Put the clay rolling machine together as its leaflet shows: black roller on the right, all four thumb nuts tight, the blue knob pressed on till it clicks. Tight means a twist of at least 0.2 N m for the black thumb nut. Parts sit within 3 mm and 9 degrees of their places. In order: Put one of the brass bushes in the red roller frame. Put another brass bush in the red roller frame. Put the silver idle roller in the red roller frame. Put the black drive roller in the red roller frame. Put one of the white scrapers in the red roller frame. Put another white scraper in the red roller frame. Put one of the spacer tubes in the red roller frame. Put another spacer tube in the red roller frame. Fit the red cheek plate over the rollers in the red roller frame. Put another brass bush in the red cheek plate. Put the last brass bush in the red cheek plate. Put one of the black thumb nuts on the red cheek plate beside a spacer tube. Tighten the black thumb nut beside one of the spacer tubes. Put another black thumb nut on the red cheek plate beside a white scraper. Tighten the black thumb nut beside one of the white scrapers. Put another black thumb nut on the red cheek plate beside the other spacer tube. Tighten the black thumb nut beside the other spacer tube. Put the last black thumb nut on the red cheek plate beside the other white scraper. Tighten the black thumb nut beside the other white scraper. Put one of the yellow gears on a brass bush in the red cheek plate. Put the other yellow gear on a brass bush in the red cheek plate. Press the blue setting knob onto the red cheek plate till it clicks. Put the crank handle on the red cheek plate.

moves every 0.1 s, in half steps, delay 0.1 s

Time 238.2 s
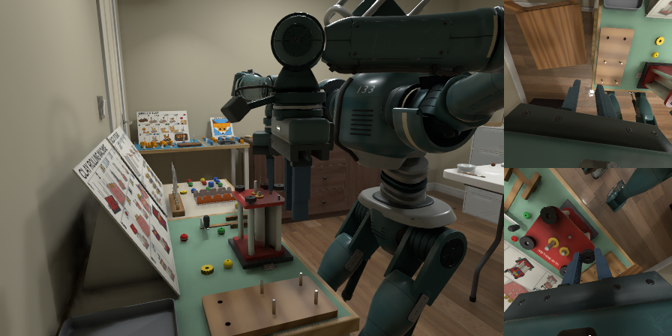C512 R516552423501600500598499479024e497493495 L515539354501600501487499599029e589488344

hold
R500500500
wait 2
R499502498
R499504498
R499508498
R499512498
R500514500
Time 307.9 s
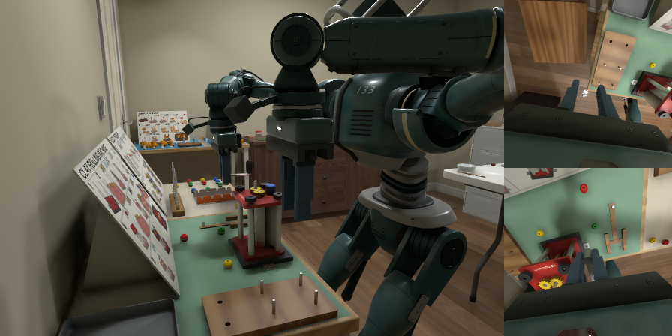C512 R485553449505600502458501591016e491490522 L515540354501600500472500596033e589488343

R532474472501426497500e506486470
R532478472500426500500e505492468
R532482472500426500500
R532484472502424499500
R532488472502424499500
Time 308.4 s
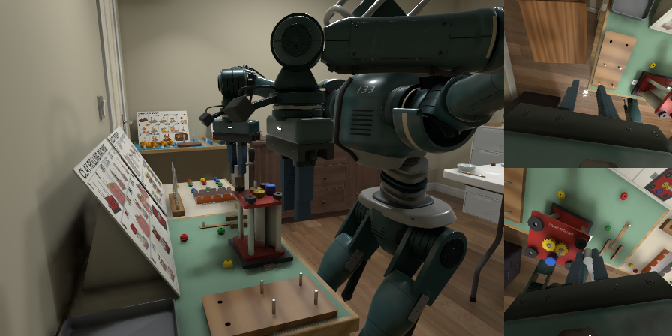C512 R494546442503600505410501543016e493488513 L515539354501600500472500596033e589488343

R532490472502426499500
R530494473502430499500
R528498477502434499500
R520502482500452500500
R512504490500472500500
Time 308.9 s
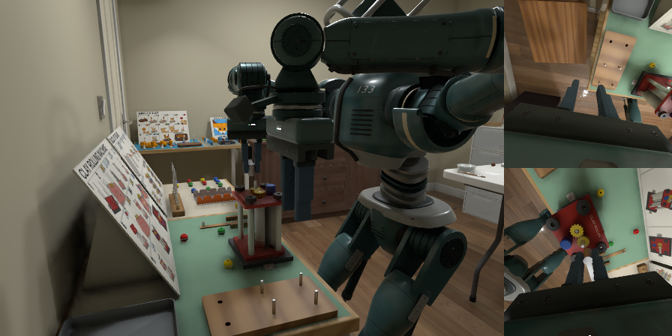C512 R501545435500600507402501480016e494489506 L515540354501600500472500596033e589488343

R507504496500488500500
R502502499
hold
hold
hold
R498502501500496500500
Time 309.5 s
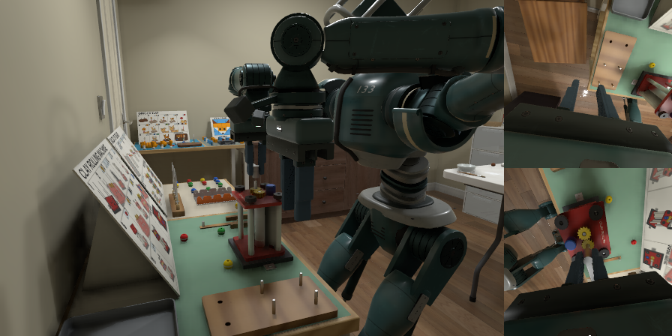C512 R503545434499600506404501472016e494489505 L515540354501600500472500596033e589488343

R498506501500494500500
R500510500500494500500
R500514500
R500514500
R500510500
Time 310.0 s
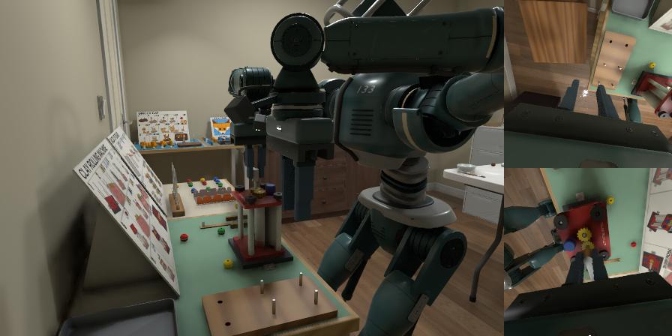C512 R502548434499600506405501468016e494491505 L515540354501600500472500596033e589488343

R500504500498500501500
R500502500
hold
hold
R500508500
R500516500
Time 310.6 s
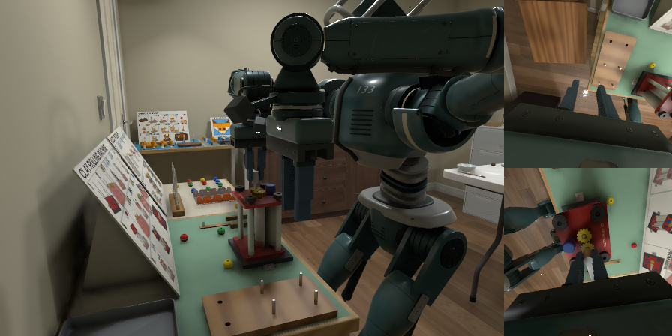C512 R502549434498600505405500468016e494491505 L515540354501600500472500596033e589488343

R500518500
R500514500
R500508500
hold
hold
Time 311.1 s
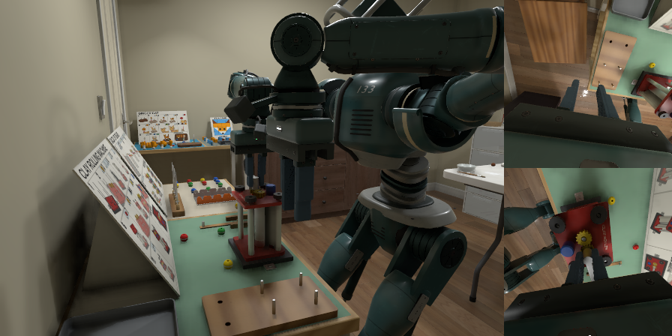C512 R502552435499600505405500469016e493493505 L515539354501600500472500596033e589488343

R500502500500500500510
R500502500500500500509
hold
hold
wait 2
R500482500
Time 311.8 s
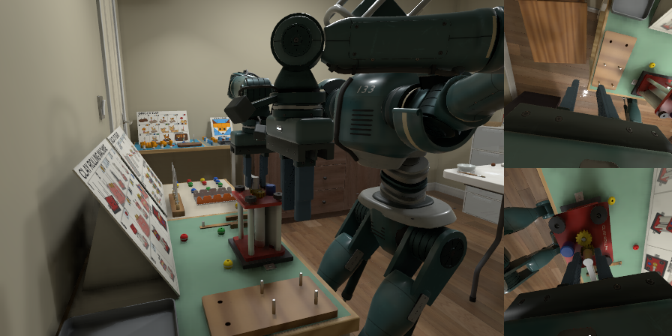C512 R502553434499600505405500469025e493493505 L515539354501600500472500596033e589488343

R498464501
R493438512500502500500
R488424525499506498500
R476426547499510498500
R466442568499516498500
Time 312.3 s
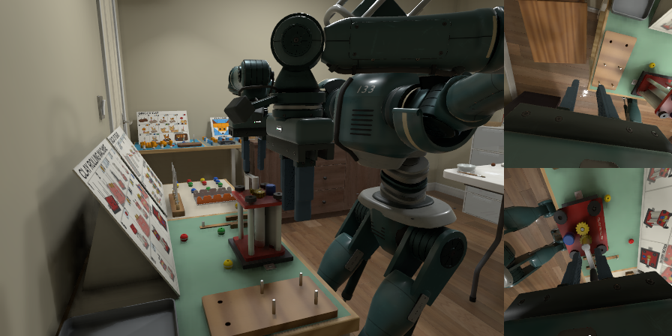C512 R500539438499600505404500471025e493486511 L515540354501600500472500596033e589488343

R458466585499520498500e495482587
R451486594498520501500
R450502599498522501500
R450512599497522499500
R449518601499522498500
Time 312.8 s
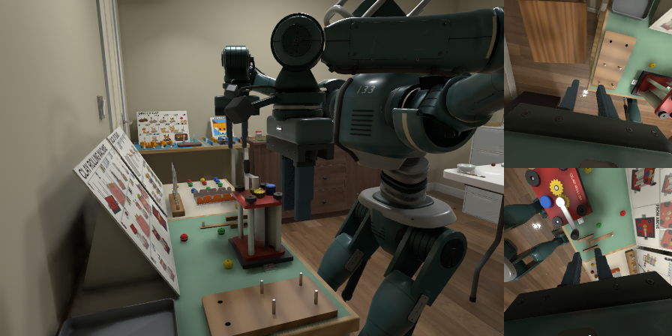C512 R488533462500600503401500489025e493486537 L515539354501600500472500596033e589488343

R449518598499522498500
R448518599497524499500
R450518599498522501500
R453518596498520501500e528512572
R456516586498520501500e528510561
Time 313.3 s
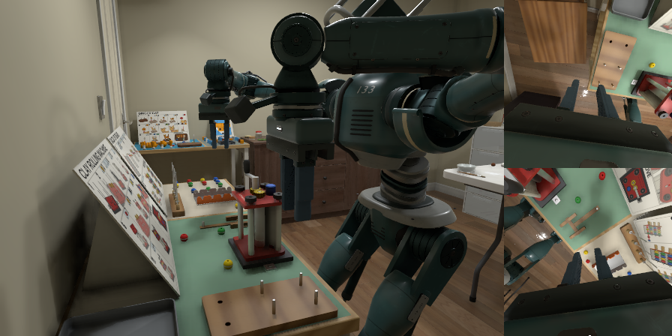C512 R475538488501600500400501510025e498492560 L515539354501600500472500596033e589488343

R466510565498516501500
R477508546500510500500
R490504521
hold
R500500500
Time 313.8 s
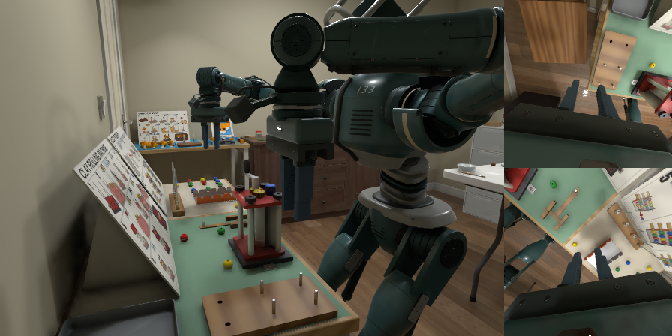C512 R468541501500600499402501520025e502494568 L515540354501600500472500596033e589488343

hold
hold
hold
hold
hold
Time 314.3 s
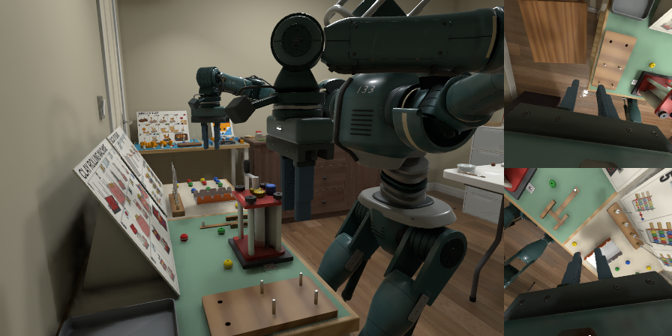C512 R468541501500600499402500520025e502494567 L515540354501600500472500596033e589488343

hold
hold
hold
hold
hold
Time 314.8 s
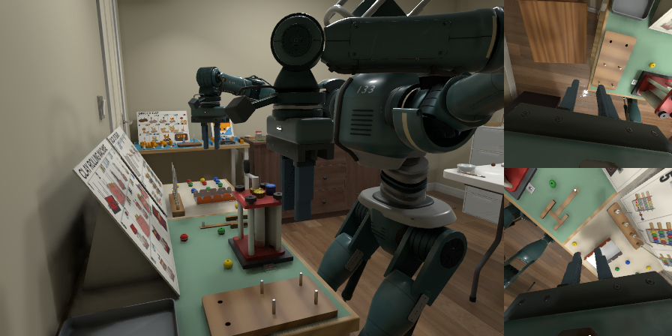C512 R468541501500600499402500520025e502494567 L515539354501600500472500596033e589488343

done
